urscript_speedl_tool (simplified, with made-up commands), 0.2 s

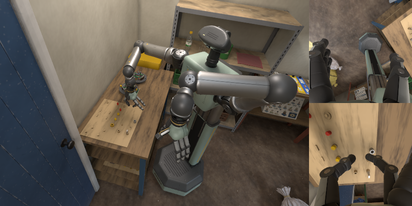R -108 985 971, 1 100 -1, 97 -1 -25, 20, tips 0 -20 145, 23 102 129, 0 18 147, -23 101 131. L 124 626 404, 0 100 0, -52 0 86, 126, tips 0 76 145, 23 -74 147, 0 -74 147, -23 -74 147. Base. Camera 1135, 6 70 71, 100 -8 0

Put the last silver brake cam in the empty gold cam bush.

right: speedl(in_tool([-0.274, 0.053, 0.028, 0.00, 0.00, 0.00]), a=5)
right: rq_move(214)
right: set_thumb([0.000, 0.000, 0.000])
right: set_index([0.000, 0.000, 0.000])
right: set_middle([0.000, 0.000, 0.000])
right: set_ring([0.000, 0.000, 0.000])
left: speedl(in_tool([0.000, -0.002, 0.000, 0.00, 0.00, 0.00]), a=5)
left: rq_move(0)
left: set_thumb([0.000, 0.000, 0.000])
left: set_index([0.000, 0.000, 0.000])
left: set_middle([0.000, 0.000, 0.000])
left: set_ring([0.000, 0.000, 0.000])
set_base([0.000, 0.000, 0.00])
